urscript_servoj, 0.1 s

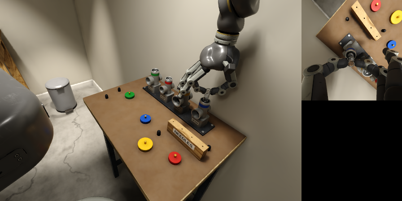R joints 44 48 33 96 -47 54 -129, 600 -193 158, -1 2 -100, -47 88 2, 13, tips 0 -21 157, 30 95 176, 0 15 160, -30 94 176. Torso joints 886. Camera 118 -279 458, 65 45 -61, 58 -81 3
servoj([0.7688, 0.8354, 0.5715, 1.6829, -0.8128, 0.9472, -2.2568])
rq_move(233)
set_thumb([0.000, -0.021, 0.157])
set_index([0.030, 0.095, 0.176])
set_middle([0.000, 0.015, 0.160])
set_ring([-0.030, 0.094, 0.176])
set_torso([0.886])

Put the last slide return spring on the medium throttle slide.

servoj([0.7581, 0.8657, 0.5560, 1.6794, -0.8213, 0.9137, -2.2360])
rq_move(255)
set_thumb([0.000, -0.016, 0.155])
set_middle([0.000, 0.006, 0.156])
